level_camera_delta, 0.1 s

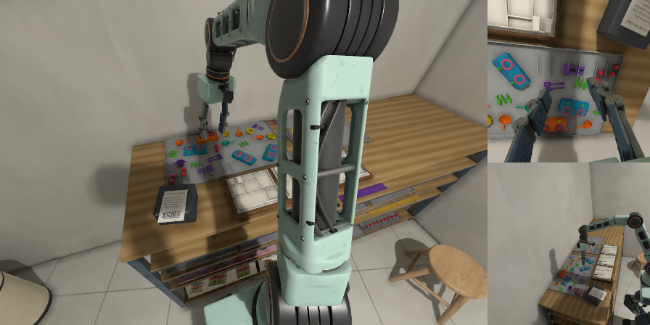R -104 387 548, -18 98 1, -74 -12 -66, 60. Base. Camera 603, 0 70 71, 100 0 0

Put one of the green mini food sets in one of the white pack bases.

R448533527507479511494 B500500500
